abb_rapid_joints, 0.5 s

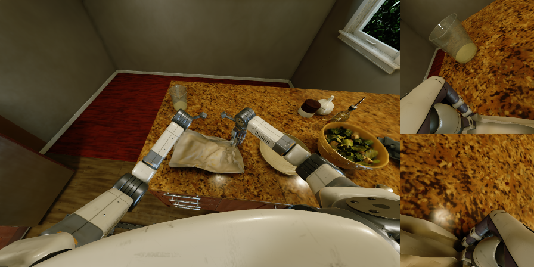R joints 31 38 -41 88 40 -86 64, 520 -266 935, -38 27 -88, 73 -49 -47, 0, tips 14 41 126, 20 50 125, 4 48 126, -12 47 122, -28 49 109. L joints 34 -1 -41 78 -8 -80 50, 621 5 995, 3 0 -100, -98 -17 -3, 0, tips 12 -38 126, 17 -49 125, 6 -45 62, -10 -43 56, -22 -42 51. Torso joints 894. Base. Head -9 53. Camera 122 -11 1598, 59 -10 -80, -16 -99 0
T_ROB_R: MoveAbsJ [30.9,38.2,-41.2,87.7,39.6,-86.1,64.1], vmax, fine, tool0;
T_ROB_R: g_MoveTo 0.0;
T_ROB_R: Set_thumb [14.1,41.1,125.7];
T_ROB_R: Set_index [20.3,49.8,125.4];
T_ROB_R: Set_middle [4.1,47.5,125.8];
T_ROB_R: Set_ring [-12.5,47.4,122.0];
T_ROB_R: Set_little [-28.0,48.6,109.0];
T_ROB_L: MoveAbsJ [34.1,-1.0,-41.0,78.5,-8.1,-80.3,50.5], vmax, fine, tool0;
T_ROB_L: g_MoveTo 0.0;
T_ROB_L: Set_thumb [11.9,-37.9,126.1];
T_ROB_L: Set_index [17.3,-48.7,124.8];
T_ROB_L: Set_middle [6.2,-44.9,62.5];
T_ROB_L: Set_ring [-10.0,-42.8,56.0];
T_ROB_L: Set_little [-21.8,-41.6,50.7];
Set_torso [894.5];
Set_base [0.0,0.0,0.0];
Set_head [-9.1,53.1];

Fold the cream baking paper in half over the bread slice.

T_ROB_R: MoveAbsJ [30.7,38.1,-41.4,87.1,39.5,-85.9,63.9], vmax, fine, tool0;
T_ROB_R: Set_thumb [16.4,63.7,117.0];
T_ROB_R: Set_index [19.6,38.3,120.6];
T_ROB_R: Set_middle [4.5,41.6,122.2];
T_ROB_R: Set_ring [-12.5,47.7,121.9];
T_ROB_R: Set_little [-27.9,49.4,109.0];
T_ROB_L: MoveAbsJ [34.2,-1.1,-40.9,78.0,-8.4,-79.9,50.4], vmax, fine, tool0;
T_ROB_L: Set_thumb [16.1,-59.4,119.1];
T_ROB_L: Set_index [18.9,-35.6,119.6];
T_ROB_L: Set_middle [6.2,-44.9,62.8];
T_ROB_L: Set_ring [-9.9,-42.4,56.0];
T_ROB_L: Set_little [-21.2,-41.0,51.1];
Set_head [-9.2,53.1];
